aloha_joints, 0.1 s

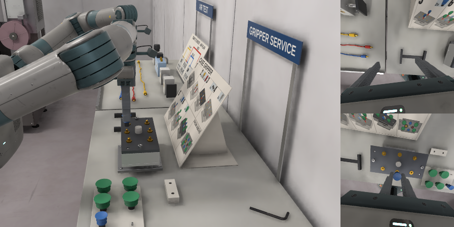R joints 117 16 -93 106 -64 87 -96, 486 15 158, 0 0 -100, 9 -100 0, 28. L joints 130 67 -107 116 -68 101 -114, 467 400 162, -1 0 -100, 30 -95 0, 127. Torso joints 595. Base. Camera 571 -1010 584, 5 92 -38, 100 -5 1
[2.267, 1.177, -1.876, 2.028, -1.187, 1.768, -1.992, 0.99, 2.039, 0.274, -1.622, 1.849, -1.118, 1.525, -1.676, 0.22, 0.595, 0.000, 0.000, 0.000]

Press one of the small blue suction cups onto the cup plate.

[2.267, 1.178, -1.876, 2.028, -1.187, 1.767, -1.993, 0.99, 2.035, 0.273, -1.621, 1.849, -1.122, 1.521, -1.676, 0.00, 0.595, 0.000, 0.000, 0.000]
